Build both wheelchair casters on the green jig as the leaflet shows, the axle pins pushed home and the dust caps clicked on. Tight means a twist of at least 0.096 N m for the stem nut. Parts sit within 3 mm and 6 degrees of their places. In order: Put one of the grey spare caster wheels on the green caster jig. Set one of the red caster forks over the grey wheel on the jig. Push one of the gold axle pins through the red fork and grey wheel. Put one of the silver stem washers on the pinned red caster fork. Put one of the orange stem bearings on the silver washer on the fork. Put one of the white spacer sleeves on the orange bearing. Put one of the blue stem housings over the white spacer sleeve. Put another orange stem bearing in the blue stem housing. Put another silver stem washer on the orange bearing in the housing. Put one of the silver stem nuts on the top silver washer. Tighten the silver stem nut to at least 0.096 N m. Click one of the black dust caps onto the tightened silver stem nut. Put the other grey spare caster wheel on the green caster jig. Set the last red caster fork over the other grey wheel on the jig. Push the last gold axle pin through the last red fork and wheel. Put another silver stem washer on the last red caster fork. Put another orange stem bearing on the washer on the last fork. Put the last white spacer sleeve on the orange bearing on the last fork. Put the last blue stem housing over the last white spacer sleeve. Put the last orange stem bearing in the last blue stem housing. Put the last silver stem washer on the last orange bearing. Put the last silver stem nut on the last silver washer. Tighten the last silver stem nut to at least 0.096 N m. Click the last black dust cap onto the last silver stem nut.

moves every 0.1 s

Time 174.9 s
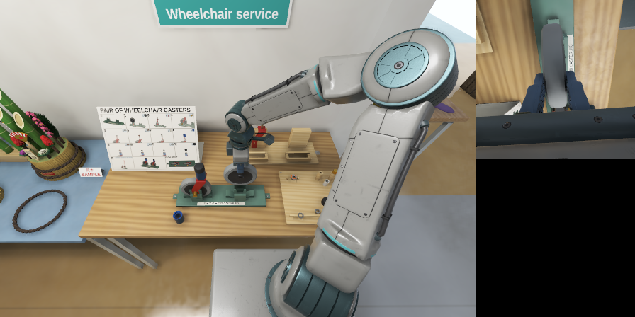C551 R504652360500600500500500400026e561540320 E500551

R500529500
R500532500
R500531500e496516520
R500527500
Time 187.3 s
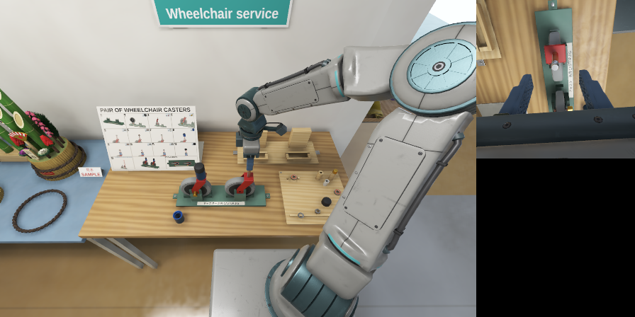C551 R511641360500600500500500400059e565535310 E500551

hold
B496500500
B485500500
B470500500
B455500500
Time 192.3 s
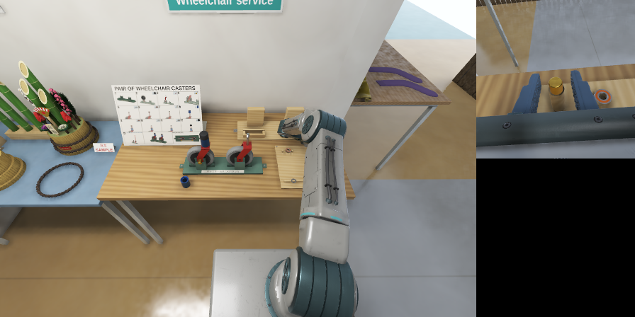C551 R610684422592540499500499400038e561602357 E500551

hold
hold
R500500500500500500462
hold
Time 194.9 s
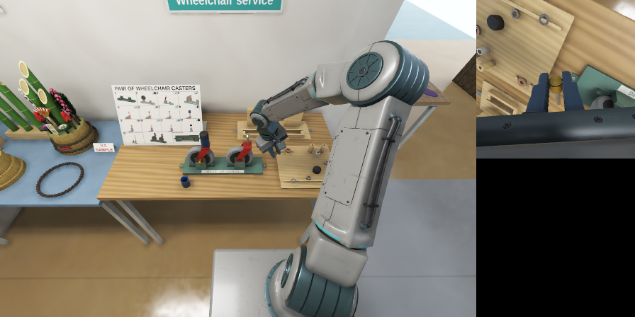C551 R537662384529595509414530458016e560547329 E500551

R439514471519520521500
R444514474518518519500
R451515479516516517500
R460518486513513514500
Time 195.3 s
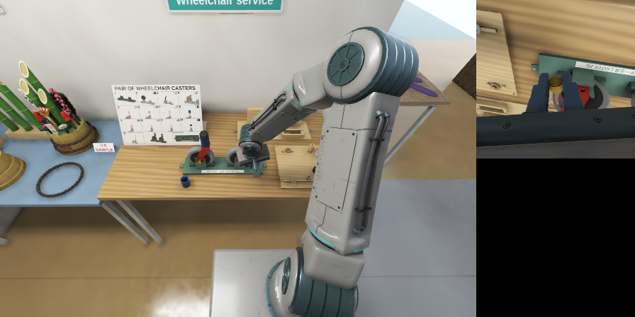C551 R516668375510595529402514486016e548540324 E500551

R467521490510511512500
R471525495509510510500e485516520
R477531503507508508500
R485534511506506506500
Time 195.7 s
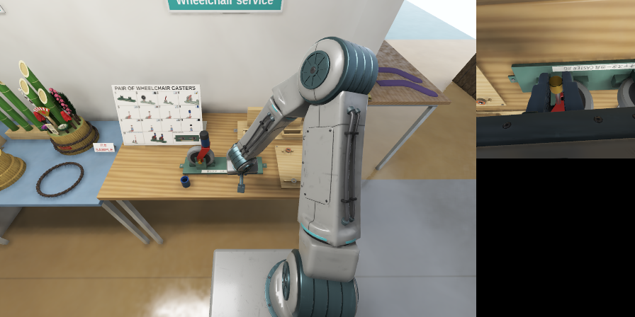C551 R506679374502592539400503499016e541545331 E500551

R493528513503503504500
R497518510
hold
hold
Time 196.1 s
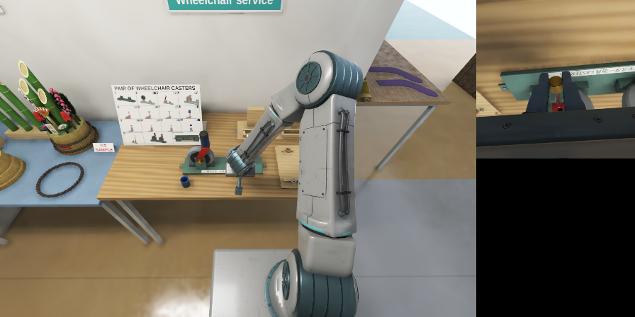C551 R504686377501591540400501501016e542554339 E500551

R500500500
hold
hold
R500499503
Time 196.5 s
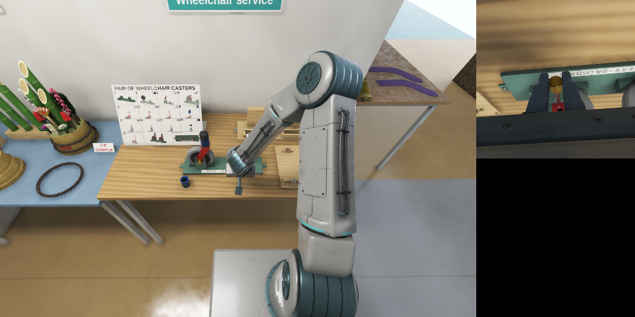C551 R504686377501591540400501501016e542554339 E500551

R499498507
R499498510
R499498510
R500499510
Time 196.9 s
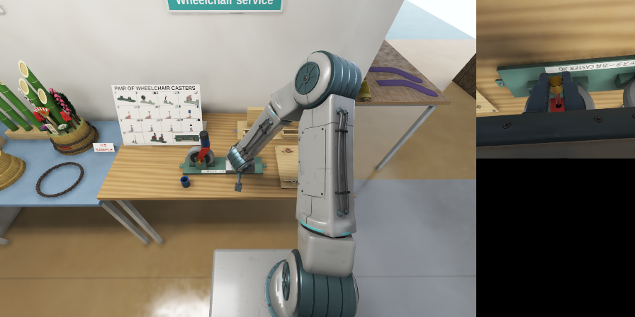C551 R504685381501592540400501501016e542554339 E500551

R500499510
R501500511
R500500513
R500500514
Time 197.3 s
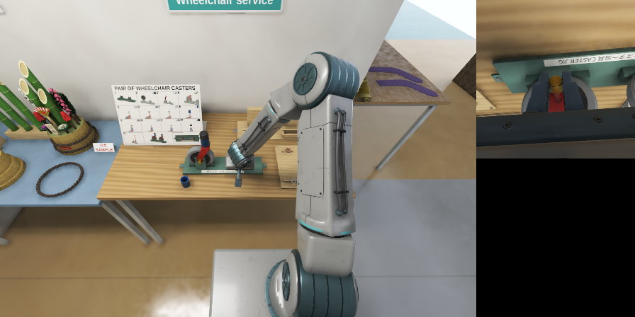C551 R504685386501592540400501501016e541555340 E500551

R500500515
R500500515
R500500515
R500500513
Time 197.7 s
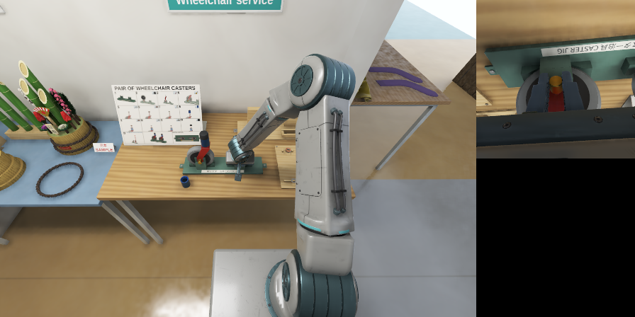C551 R504686392501592540400501501016e540556341 E500551

R500499510
R500499506
hold
hold
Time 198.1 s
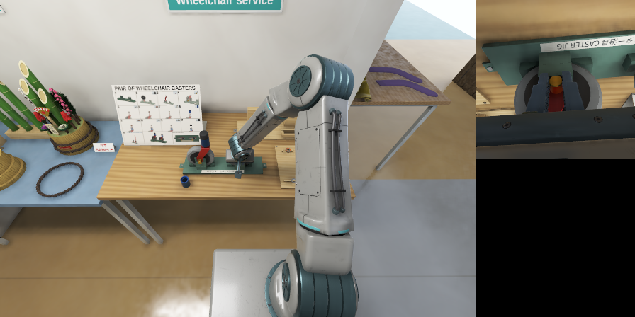C551 R504685394501592540400501500016e540557342 E500551

R500500501
R500500500501500500514
R501500500
hold
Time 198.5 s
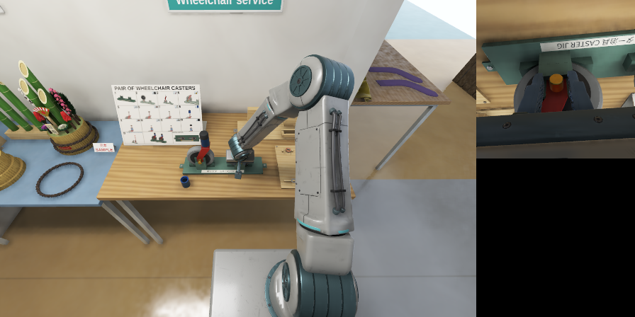C551 R504685394501591541400501500030e540557341 E500551

hold
hold
hold
R500496493
R501491485
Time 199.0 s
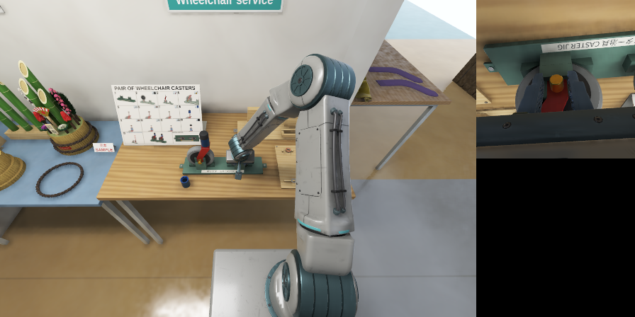C551 R504685392501591540400501501030e540556341 E500551

R507485475499500500500
R517484470497500500500
R538492475492500500500
R556501485488500500510
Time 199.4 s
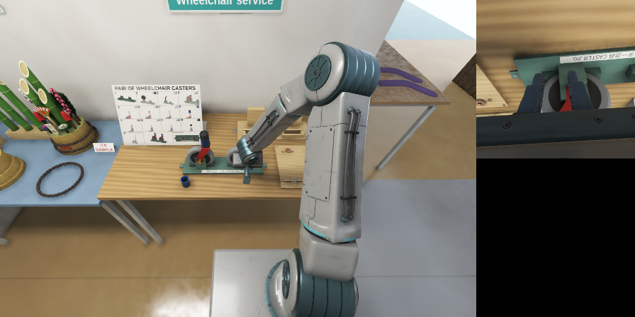C551 R515680382501594534400501500035e544548334 E500551

R568507493486500500500
R571508495486500500500
R571509495486500500500
R569509494486500500500e575523491
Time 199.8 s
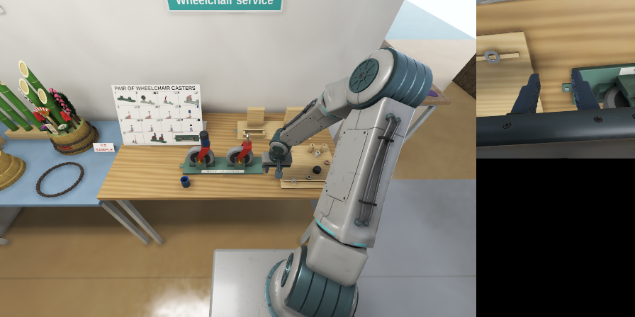C551 R542683379501599515400501501040e564550331 E500551

R564508495487500500500e567524489
R557506495489499500500e553522488
R543505497492499500500
R527503498494500500500
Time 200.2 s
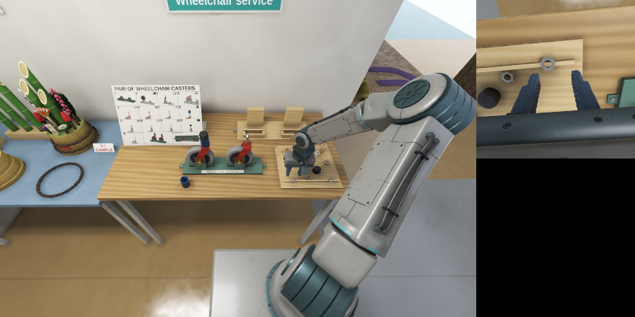C551 R563686377500600501400500500040e586559326 E500551

R513502499
hold
hold
hold
R500506500
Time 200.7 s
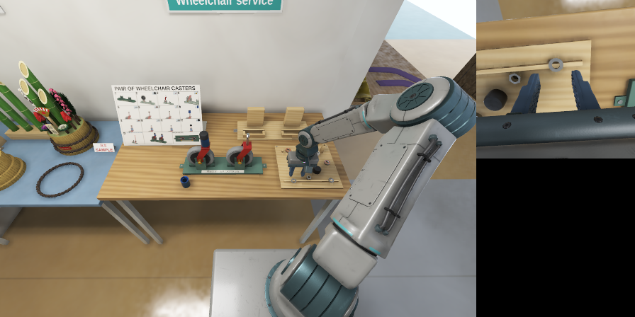C551 R565686377500600499400500501040e588560326 E500551

R500514500
R499524501
R499529501
R500525500
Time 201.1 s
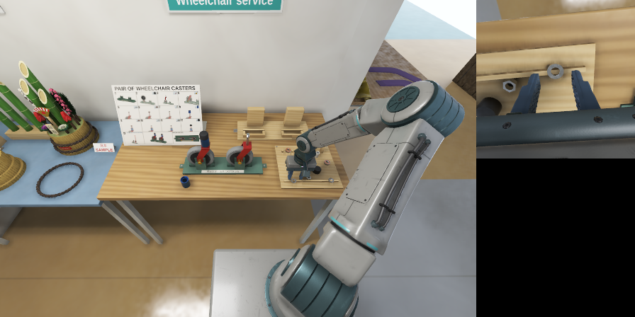C551 R565695377500600499400500501040e587565330 E500551

R501516500
hold
R500502500
hold
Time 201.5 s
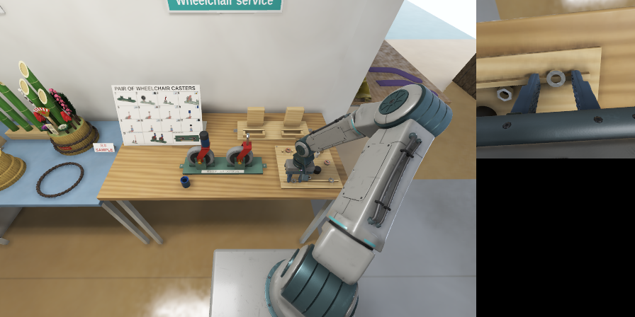C551 R565699377500600499400500501040e587568332 E500551

R500500499500500500460
hold
hold
hold
R499500501
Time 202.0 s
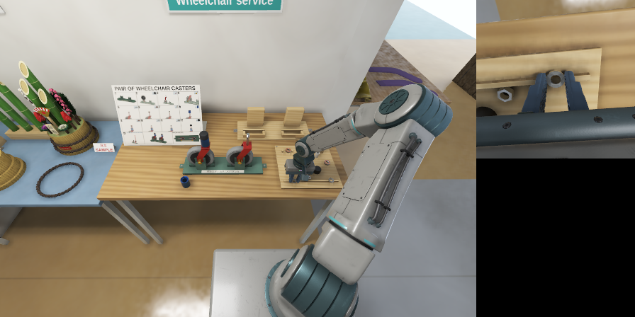C551 R565699377500600499400500501023e587568332 E500551

hold
hold
hold
R500491500e503496494
R500480500e503489489
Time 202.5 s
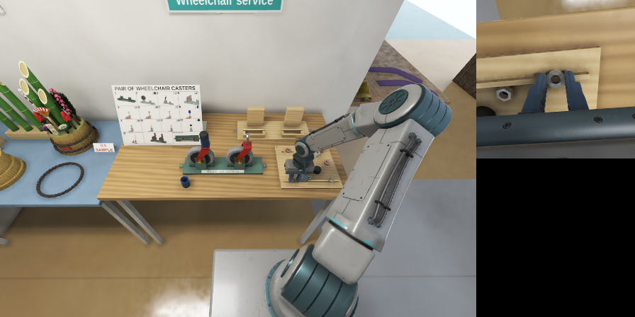C551 R565698377500600499400500501023e587567332 E500551

R497464501e501478483
R493452503e497472479
R486445506e493470479
R479444509e488473482
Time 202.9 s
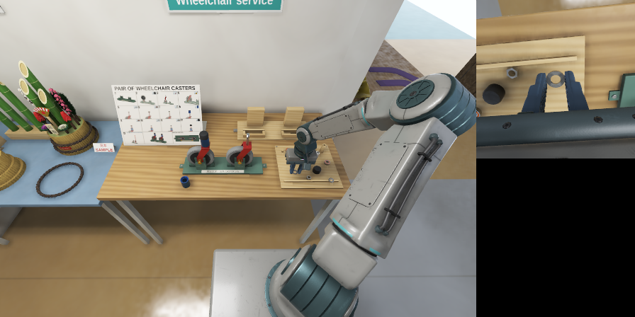C551 R562680378500600500400500501023e586557324 E500551

R468445514e482476489
R459448519e477482497
R450454523e474488506
R445460525e471494513
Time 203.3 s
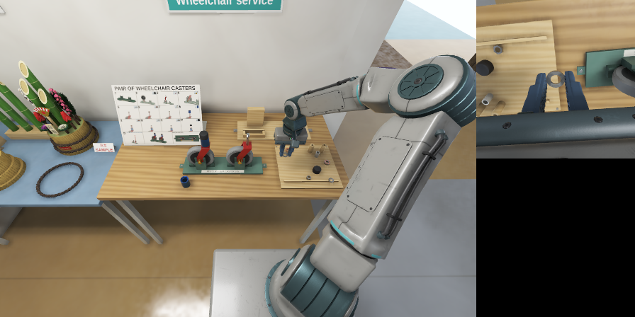C551 R547659386500600499400500501023e578549322 E500551

R441464527e469499517
R441466527e468502519
R443468526e469505520
R449471523e471506518
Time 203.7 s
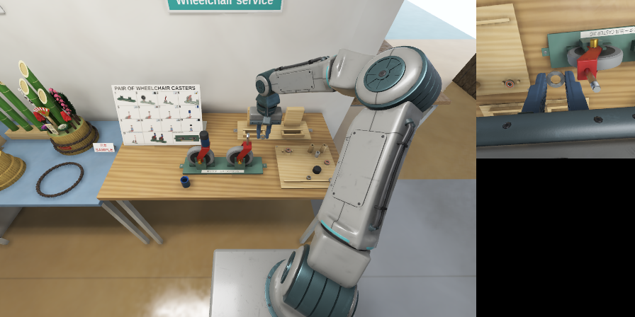C551 R524645396500600499400500501023e565549329 E500551

R462478518
R476486511
R490494505
hold
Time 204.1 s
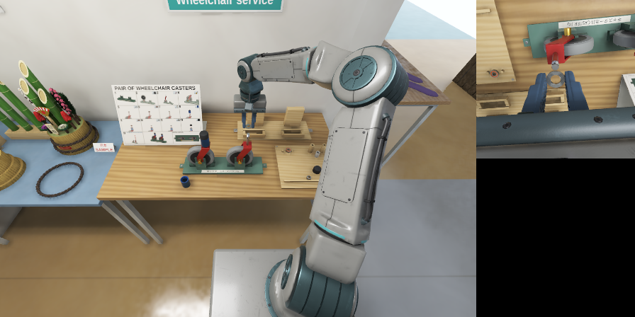C551 R512638402500600499400500501023e558551333 E500551

hold
R500500500
hold
R500504500
